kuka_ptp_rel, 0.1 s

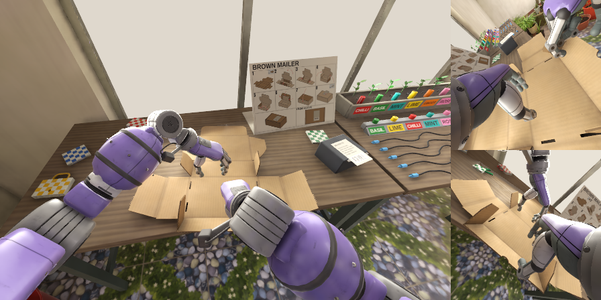R joints 43 19 -51 136 1 -104 45, 374 -17 96, 3 0 -100, 98 19 3, 36, tips 15 12 112, 15 82 113, 6 44 74, -10 40 66. L joints 68 23 -41 85 70 -78 -42, 520 37 73, -2 -1 -100, -17 99 -1, 56, tips 15 -11 124, 21 -82 126, 4 -82 125, -13 -82 122. Torso joints 444. Base. Head -1 45. Camera 163 -1 531, 71 -1 -71, -1 -100 0

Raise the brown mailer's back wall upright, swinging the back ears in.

R: PTP_REL {A1 -3.14, A2 2.13, A3 -1.93, A4 -0.91, A5 -4.17, A6 5.27, A7 1.81}
R: GRIP(36.2)
L: PTP_REL {A1 -0.86, A2 -0.56, A3 -0.36, A4 -1.99, A5 -0.35, A6 1.57, A7 -1.79}
L: GRIP(55.7)
